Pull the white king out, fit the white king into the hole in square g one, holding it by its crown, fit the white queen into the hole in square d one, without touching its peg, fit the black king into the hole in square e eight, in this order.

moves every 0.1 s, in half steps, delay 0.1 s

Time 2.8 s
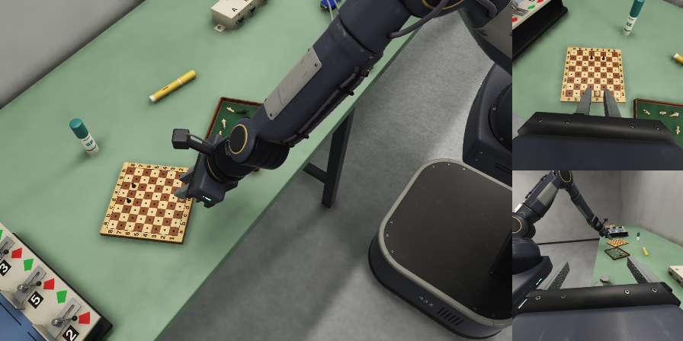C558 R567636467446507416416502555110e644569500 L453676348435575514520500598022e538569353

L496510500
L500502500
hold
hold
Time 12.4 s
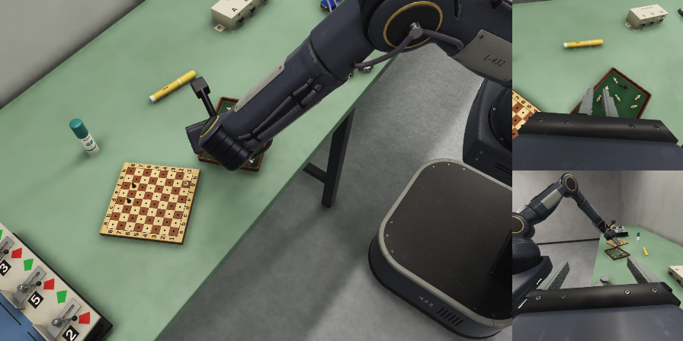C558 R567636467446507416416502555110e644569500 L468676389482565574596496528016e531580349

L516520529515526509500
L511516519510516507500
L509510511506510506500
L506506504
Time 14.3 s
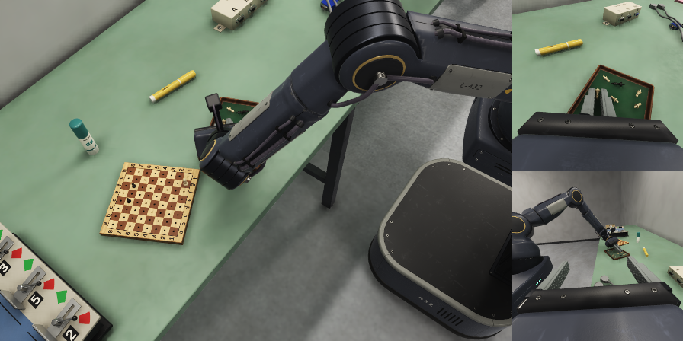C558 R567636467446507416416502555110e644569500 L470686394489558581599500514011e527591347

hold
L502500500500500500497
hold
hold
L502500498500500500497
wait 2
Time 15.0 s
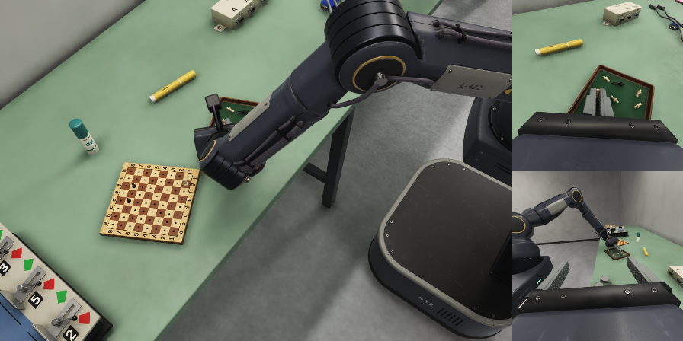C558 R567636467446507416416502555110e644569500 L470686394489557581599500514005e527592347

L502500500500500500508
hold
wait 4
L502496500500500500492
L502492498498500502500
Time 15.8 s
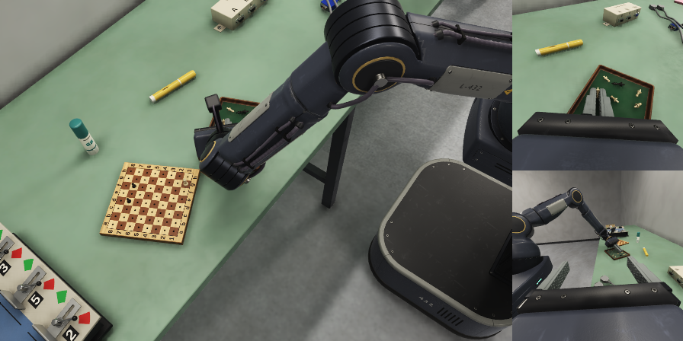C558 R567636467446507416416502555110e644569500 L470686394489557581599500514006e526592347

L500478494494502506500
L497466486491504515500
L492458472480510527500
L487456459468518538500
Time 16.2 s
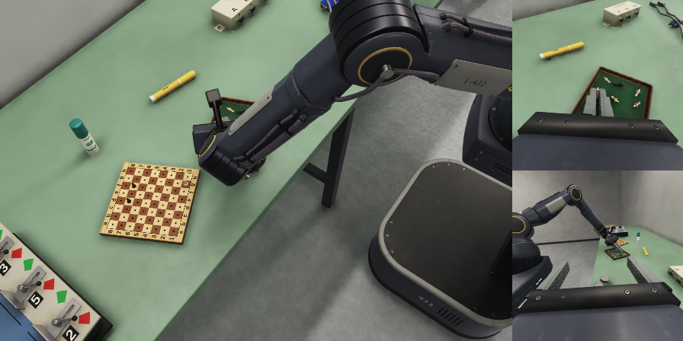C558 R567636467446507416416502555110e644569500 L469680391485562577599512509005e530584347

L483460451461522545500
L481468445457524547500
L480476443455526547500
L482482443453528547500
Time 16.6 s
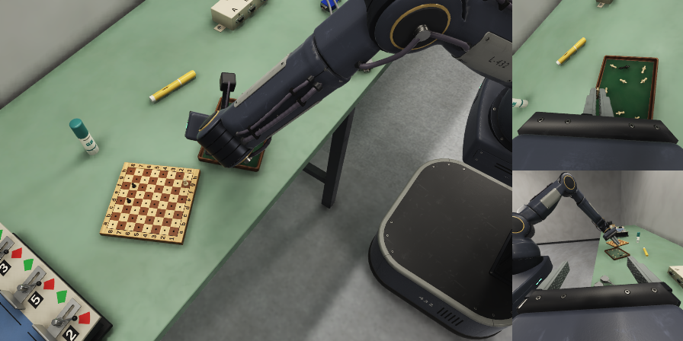C558 R567636467446507416416502555110e644569500 L465674381475575561590541487005e536573348

L482486443451530543500
L480488443448530539500
L478492443446532537500e513482517
L480498443446532535500
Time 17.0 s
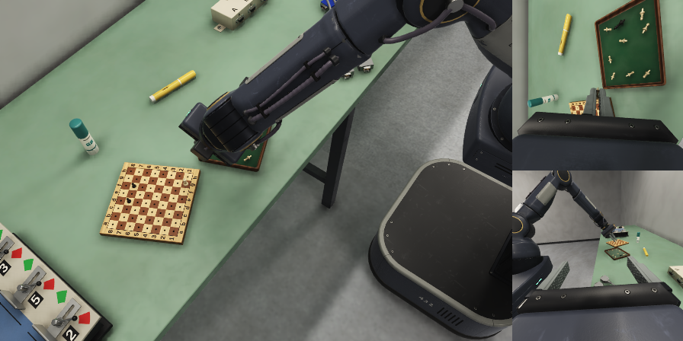C558 R567636467446507416416502555110e644570500 L460671367459584535564554445005e541567350

L480502441442532532500
L480504441442530530500
L481508445441530526500
L483514447443528522500
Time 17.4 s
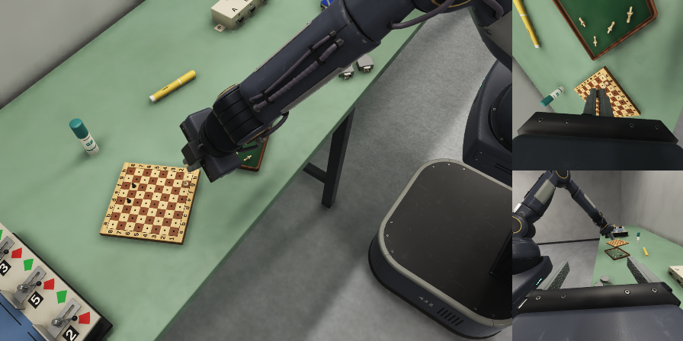C558 R567636467446507416416502555110e644569500 L456673354446583510537534413005e541566352

L485518455451526517500
L490520463461520512500
L492520472471514510500
L495518480478510507500
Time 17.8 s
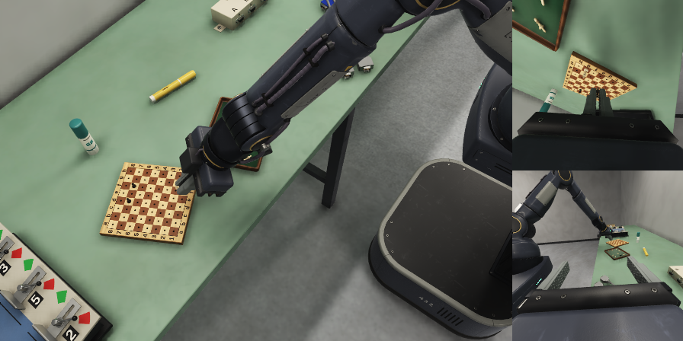C558 R567636467446507416416502555110e644569500 L453676347438578495520509402005e538570354

L499512488486504503500
L502508494492502502500
L502502498
hold
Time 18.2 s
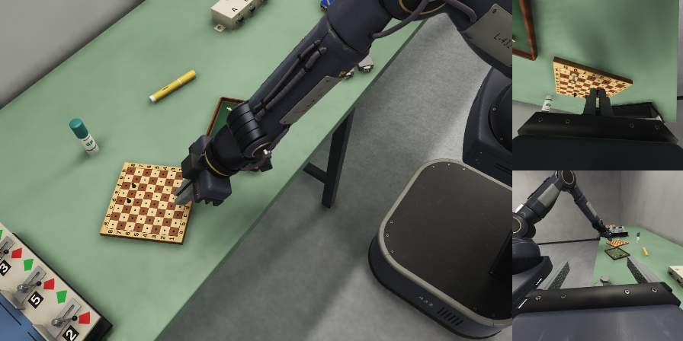C558 R567636467446507416416502555110e644569500 L452679344436576490516501401005e536572355

hold
hold
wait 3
L502504500
L502510502
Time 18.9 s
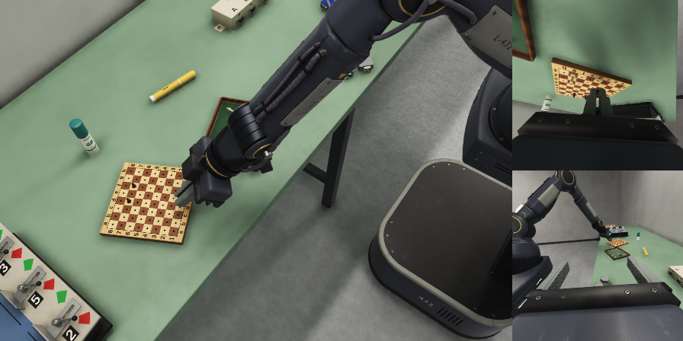C558 R567636467446507416416502555110e644569500 L452680344436576490517501401005e536572355

L500510502
L502508500
L502508500
L504506500
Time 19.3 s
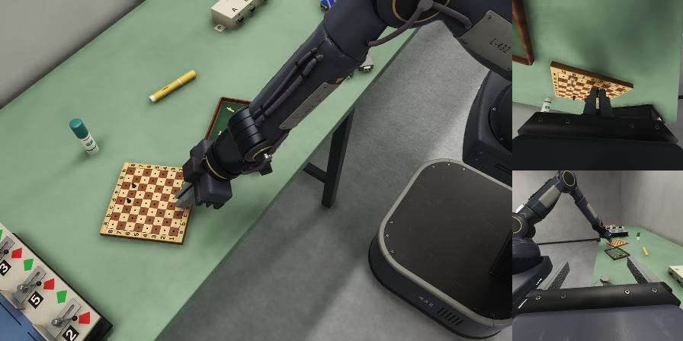C558 R567636467446507416416502555110e644569500 L452682345436576490517501401005e535574354

L502504498
L502504498
hold
hold
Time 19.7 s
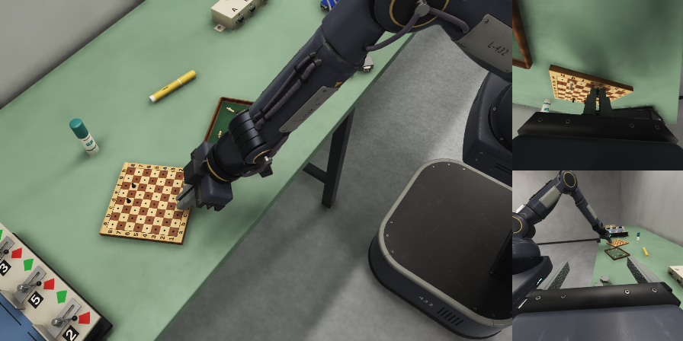C558 R567636467446507416416502555110e644569500 L452683345436576490517501401005e535574354

hold
L502502500500500500509
L502504500
L502506500
L502506500
hold
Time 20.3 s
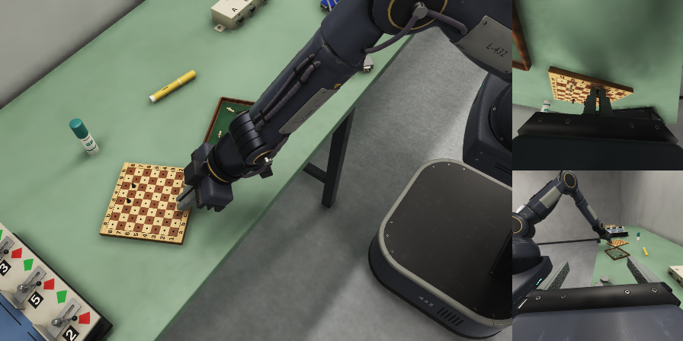C558 R567636467446507416416502555110e644569500 L452684345436576490517501401006e534575354

hold
L502500500500500498509
hold
L502500500500500500500
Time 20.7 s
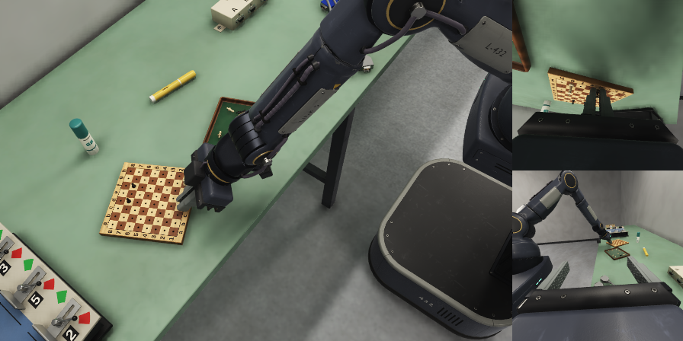C558 R567636467446507416416502555110e644570500 L452684345436576490517501401006e534575354

hold
hold
L502502500500500500492
hold
L502502500
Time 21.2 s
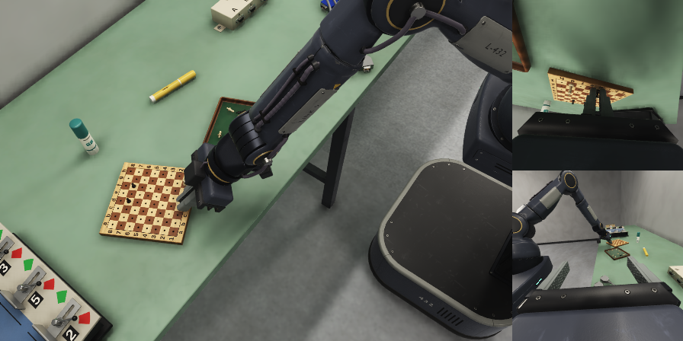C558 R567636467446507416416502555110e644570500 L452685345435576490517501401006e534575354

hold
hold
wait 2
L502500500500500498510
L502500500500500498508
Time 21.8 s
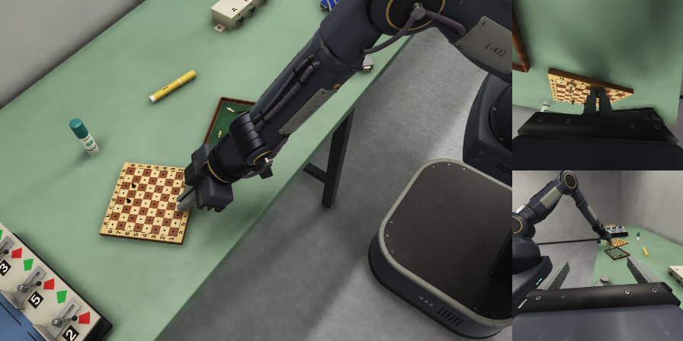C558 R567636467446507416416502555110e644570500 L452684345436576489517501401005e534575354

L502498500
hold
hold
hold
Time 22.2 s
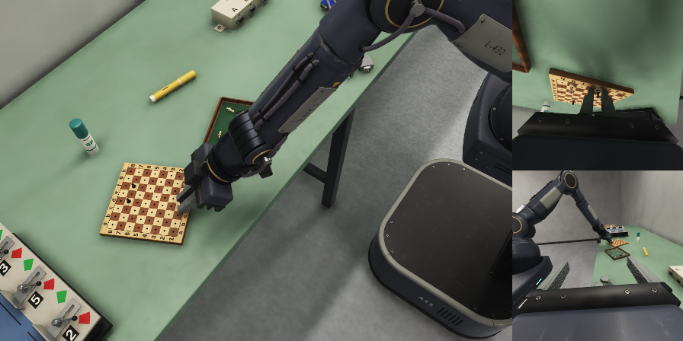C558 R567636467446507416416502555110e644570500 L452685345436576490517500401013e534575355

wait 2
L502496500
L502492500
L502484500
L504476504502500500503
L511468521502502500500
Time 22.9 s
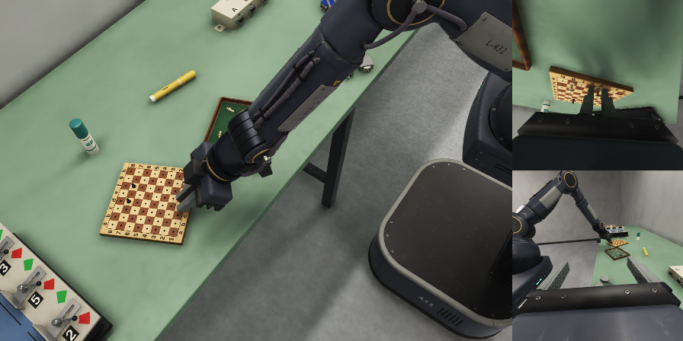C558 R567636467446507416416502555110e644569500 L452682345436576490517501401013e535573355

L519462541500504498500
L530462564500504494500
L539466586499504492500
L544476597499506492500
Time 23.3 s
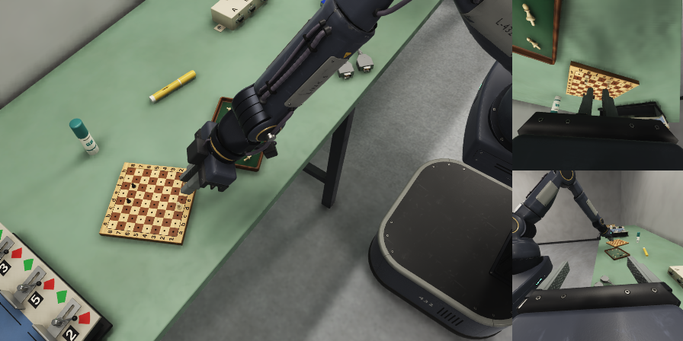C558 R567636467446507416416502555110e644570500 L457675356438578492514501401016e542566368

L547486605499506492500
L547498603499506492500
L547506603499508492500
L546514601499508492500
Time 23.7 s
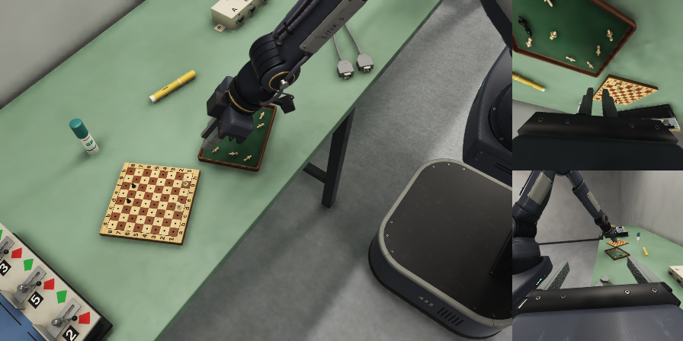C558 R567636467446507416416502555110e644569500 L466673378443582495509500400016e551565389

L544520595501506492500
L537524580501504492500
L528524560500504494500
L519522541500504496500
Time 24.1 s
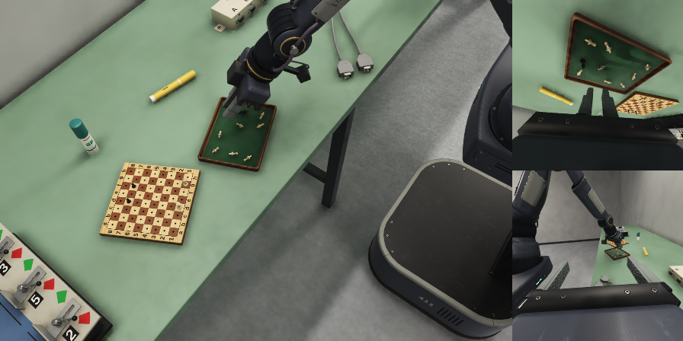C558 R567636467446507416416502555110e644569500 L475678399448585497505500400016e557569403

L514520527
L507514514
L504508508
hold
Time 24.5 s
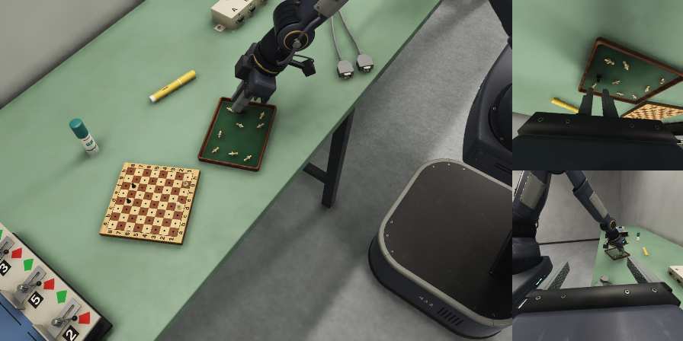C558 R567636467446507416416502555110e644569500 L477682403448586498504500400016e558571406

hold
hold
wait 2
L500500496
hold
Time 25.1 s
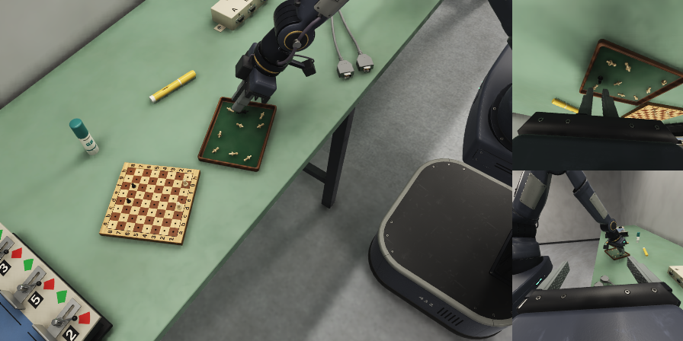C558 R567636467446507416416502555110e644569500 L477682403448586498504500400016e557571406

hold
hold
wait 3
L502508496500500500497
L504516496500500500496
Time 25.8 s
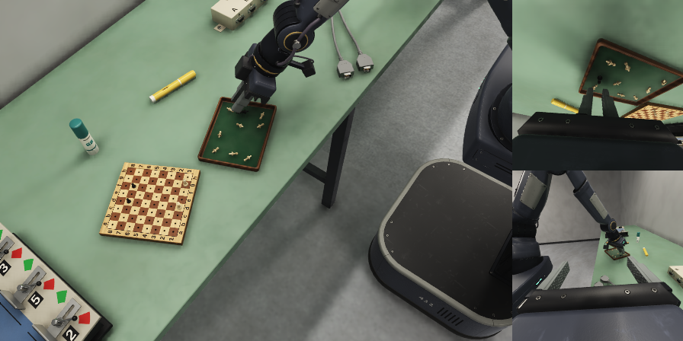C558 R567636467446507416416502555110e644569500 L477683403448586498504500400014e557571406

L502518496
L502516498
L502512498
L502508498
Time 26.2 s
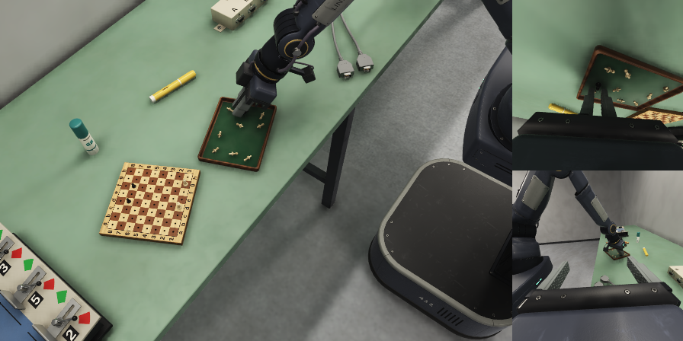C558 R567636467446507416416502555110e644569500 L477687402448586498504500400012e555573405

hold
L502500498502500500503
L500500500502500500497
hold
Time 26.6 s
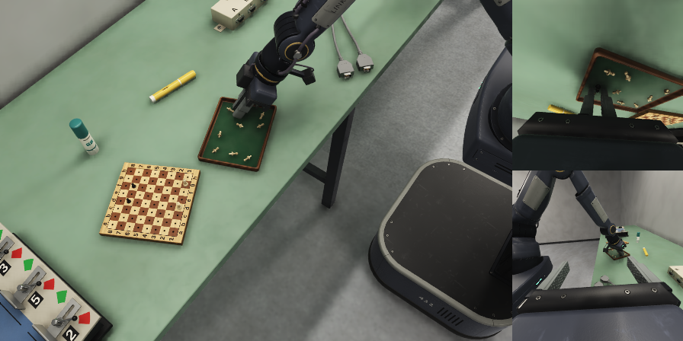C558 R567636467446507416416502555110e644569500 L477687402448586498504501400015e554573405

L502500498500500500497
hold
L502500500500500500497
hold
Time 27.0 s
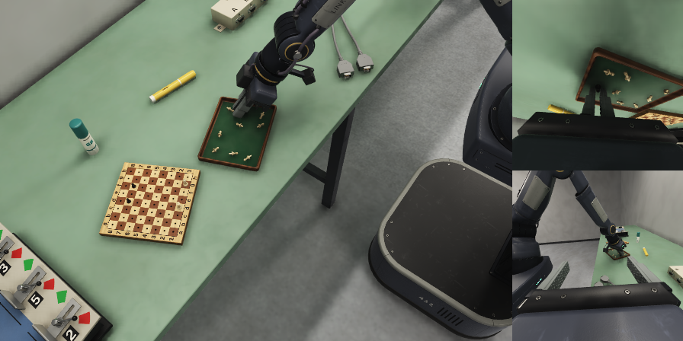C558 R567636467446507416416502555110e644569500 L477687402448586498504500400012e554573405

L500500498500500500497
hold
hold
L502500498500500500497
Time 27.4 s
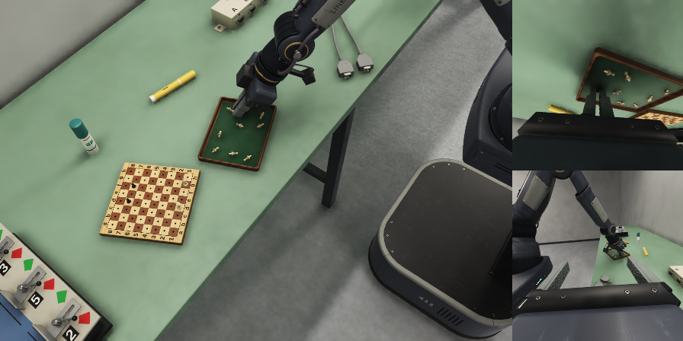C558 R567636467446507416416502555110e644569500 L477687402448586498504500400008e554573405

L502500498500500500497
hold
hold
hold
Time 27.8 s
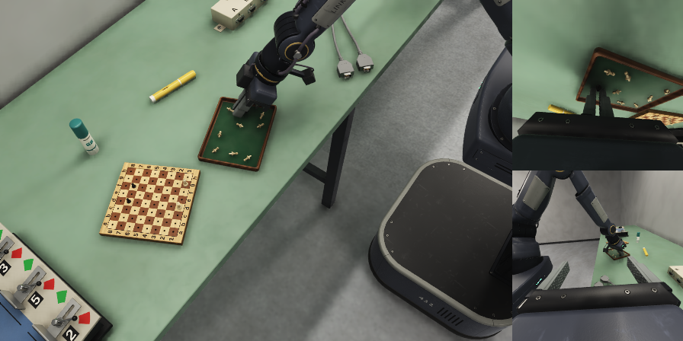C558 R567636467446507416416502555110e644569500 L477687402448586498504500400006e554573405

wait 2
L500498500500500500492
L500494500500498498500
L502488498502494498500
L502482498504488496500
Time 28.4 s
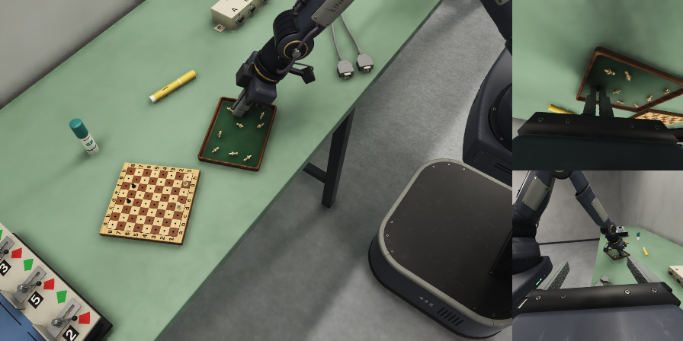C558 R567636467446507416416502555110e644569500 L477686402449586498506501400005e555573406

L504484496505474492500e529522548
L504490496507460488500e536544568
L504494498509446485500
L504496496509436483500
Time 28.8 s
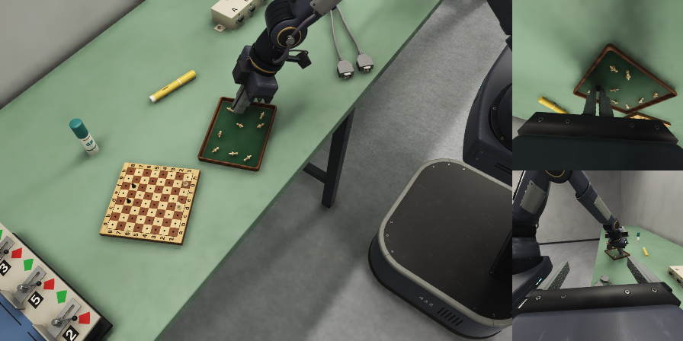C558 R567636467446507416416502555110e644570500 L478684402459591489534504406005e562581417

L506498496505430486500
L506500494503430488500
L506500494499430490500
L505498492497428490500
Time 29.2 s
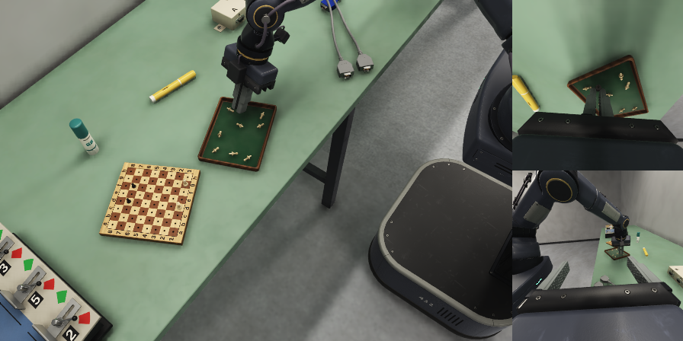C558 R567636467446507416416502555110e644569499 L479683401480594473581500441005e562595425

L506500494494430494500
L506500494490430497500
L508500494486432501500e470558494
L508498494484430503500e467558488
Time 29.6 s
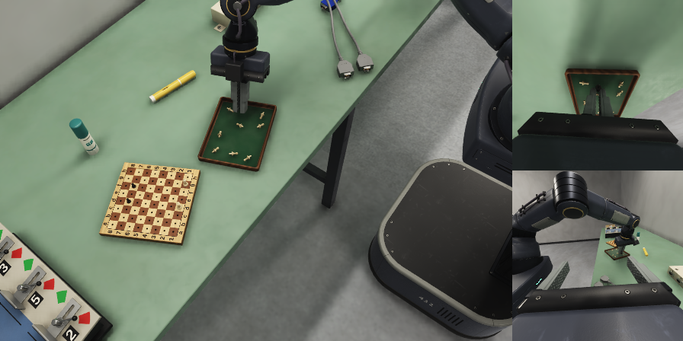C558 R567636467446507416416502555110e644569499 L480683400499591459599496490005e557606425

L506502496482436503500
L504504496482444503500
L504508494486460503500
L504510496490476503500
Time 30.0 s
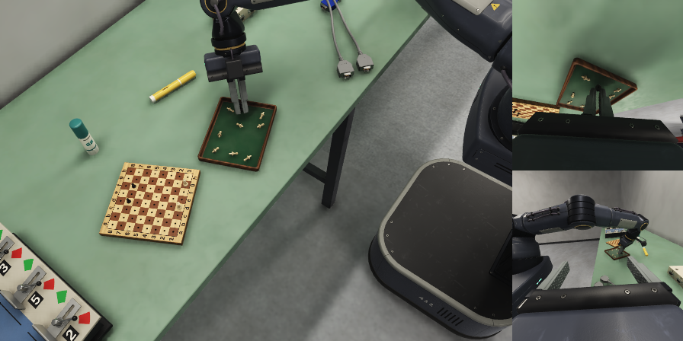C558 R567636467446507416416502555110e644569500 L481685399514586451597499526005e549616420

L502510498496488502500
L502508500
L502506498
L502504498500500500511
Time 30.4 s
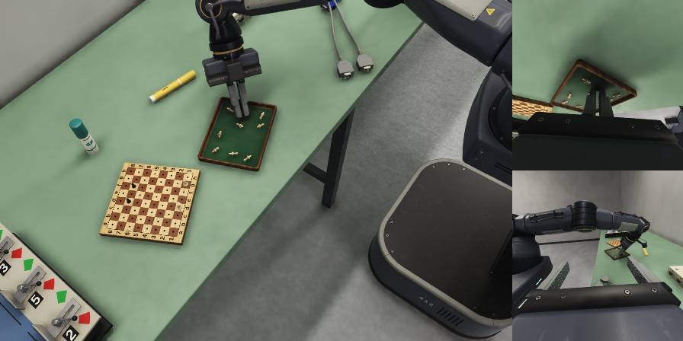C558 R567636467446507416416502555110e644569500 L481686399515586451596500529005e548618419

hold
hold
hold
hold
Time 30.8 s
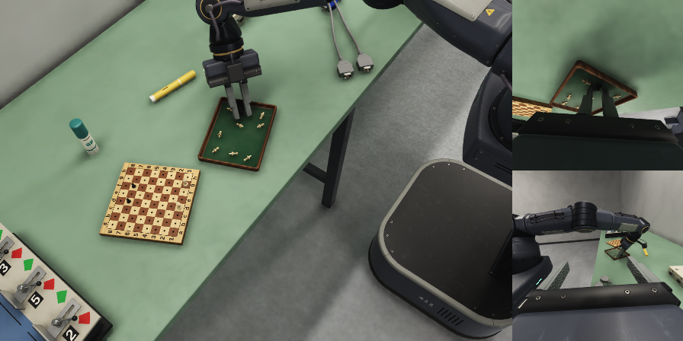C558 R567636467446507416416502555110e644569500 L481687399515586451596500529016e548618419

hold
L502496500502500502500
L502494500508500503500
L502492500520500507500
L500490500535500510500
L500488502551500515500e516428501
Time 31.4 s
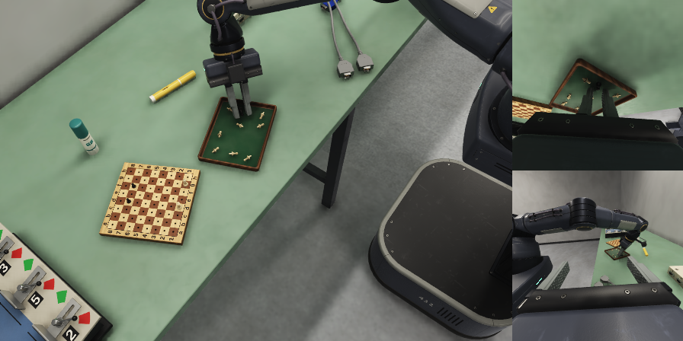C558 R567636467446507416416502555110e644569500 L481685400511593464596500529016e550610420

L500492502563500520500
L500494502569500522500
L498494504571500522500
L498494504571500522500e465424424
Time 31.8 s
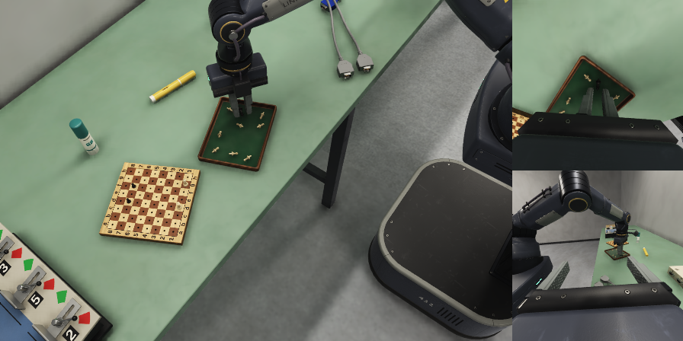C558 R567636467446507416416502555110e644569500 L480684401496599514596500530016e549590413

L500494504569500522500
L500494502567500520500
L500492502567500520500e444490403
L500492502561500518500e449512417
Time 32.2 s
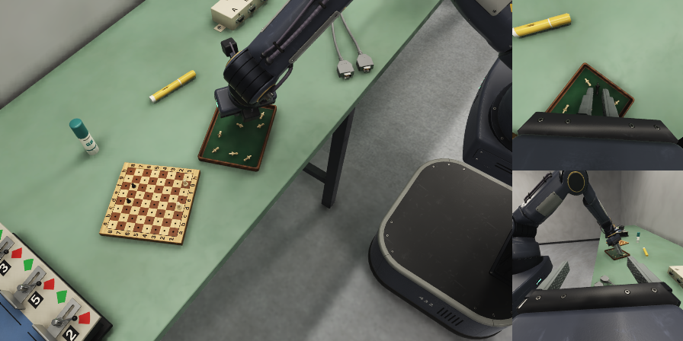C558 R567636467446507416416502555110e644569500 L480683401481578560595500530016e539582393

L498494502549500517500e458526437
L500494502535500512500
L502496500525502508500
L502496500516502505500
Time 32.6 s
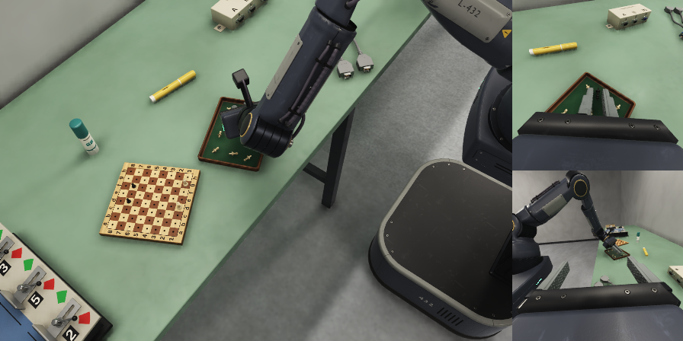C558 R567636467446507416416502555110e644569500 L480682402475556579595501530016e532586382

L502498500508500501500
hold
hold
hold
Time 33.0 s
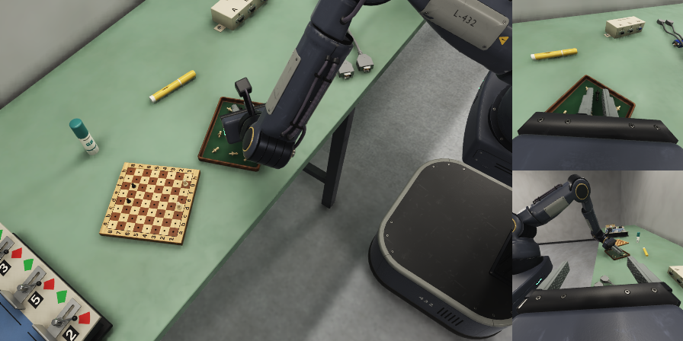C558 R567636467446507416416502555110e644569500 L480682402474553581595500530016e531587381

hold
hold
hold
L502500502
hold
L502498500
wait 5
L500504502500502500497
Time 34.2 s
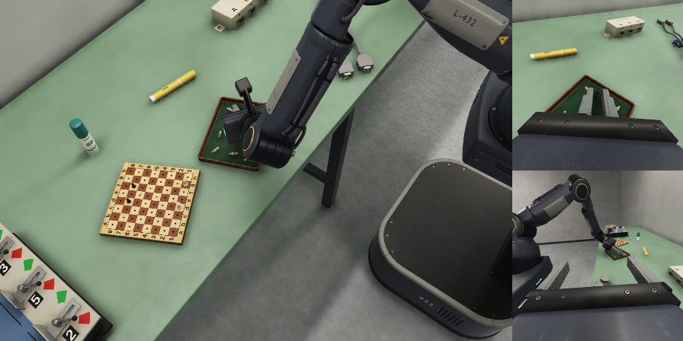C558 R567636467446507416416502555110e644569500 L480683402474553581595500530016e531587381

L500510504500504500500
L502512502
L502512500500502500500
L500508500500502500497
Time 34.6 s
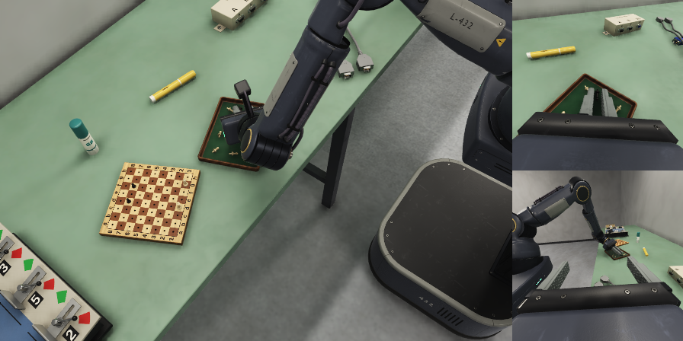C558 R567636467446507416416502555110e644569499 L480686403477553581596500528010e530590381

L500506500
hold
hold
L502500498500500500497
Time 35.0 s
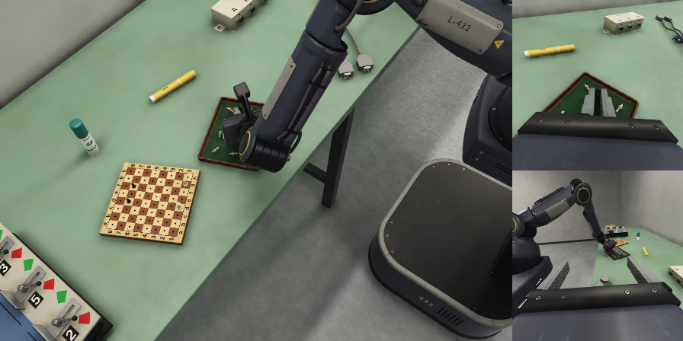C558 R567636467446507416416502555110e644569500 L479686403477553582596500527006e530591381

hold
hold
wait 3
L502496500500498500497
L502492498
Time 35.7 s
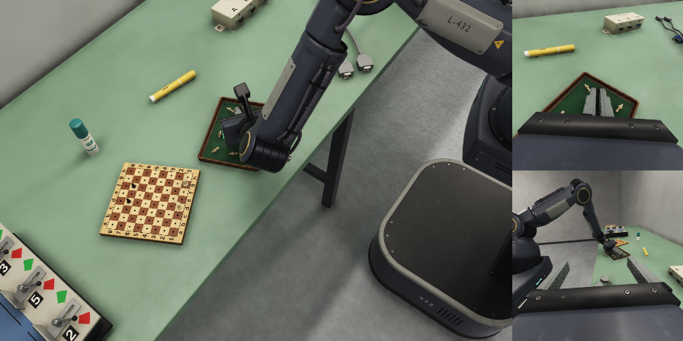C558 R567636467446507416416502555110e644570500 L479686403476553582596500528006e530591381

L496480494496502504500
L487470487489504509500
L472462476475506516500e519468519
L460458462463510524500e524468527
